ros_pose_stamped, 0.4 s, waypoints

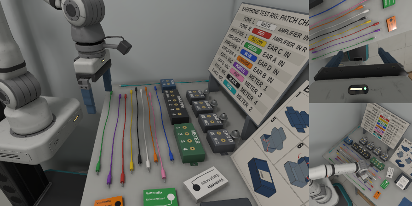R 418 -98 1013, 0 0 -100, 0 -100 0, 110. Camera 640 -533 1281, -14 84 -53, 99 15 -1
pose: {position: {x: 0.4182, y: -0.0982, z: 1.0133}, orientation: {x: -1.000, y: 0.000, z: 0.001, w: 0.000}}
gripper: {position: 0.1100}

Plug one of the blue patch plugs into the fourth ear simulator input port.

pose: {position: {x: 0.4199, y: -0.0976, z: 0.9167}, orientation: {x: -1.000, y: -0.009, z: 0.002, w: 0.000}}
